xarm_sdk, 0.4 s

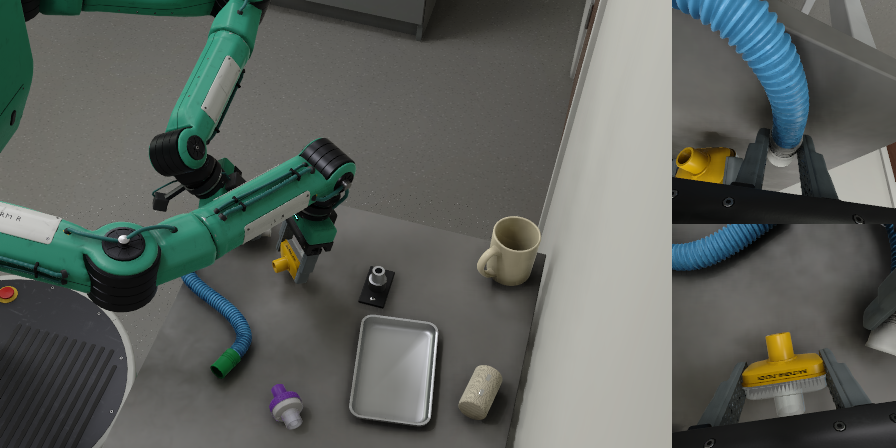R 631 57 41, -20 -17 -97, -66 75 0, 66. L 542 117 32, 56 14 -82, -24 97 0, 27. Camera 967 -1053 1455, -15 64 -75, 96 28 4
right.set_servo_cartesian([631.1, 57.0, 41.1, -180.0, -15.1, -138.6])
right.set_gripper_position(508)
left.set_servo_cartesian([541.9, 117.1, 32.0, 179.8, 35.1, -166.1])
left.set_gripper_position(207)

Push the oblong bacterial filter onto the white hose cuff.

right.set_servo_cartesian([637.1, 85.3, 42.6, -179.8, -15.2, -154.0])
right.set_gripper_position(431)
left.set_servo_cartesian([545.7, 111.9, 31.4, 179.9, 35.0, -166.8])
left.set_gripper_position(1)
